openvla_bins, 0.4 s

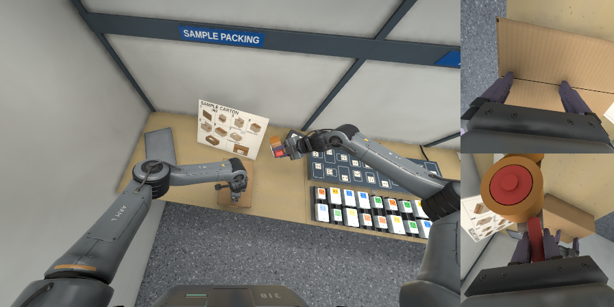R 228 -5 754, -58 20 79, 33 94 1, 26. L 29 202 837, 0 39 92, 11 -91 39, 94. Base. Head 0 67. Camera 1765, 0 -39 -92

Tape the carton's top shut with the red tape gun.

99 89 111 87 98 191 0 128 128 128 128 128 128 255 128 128 128 128 128
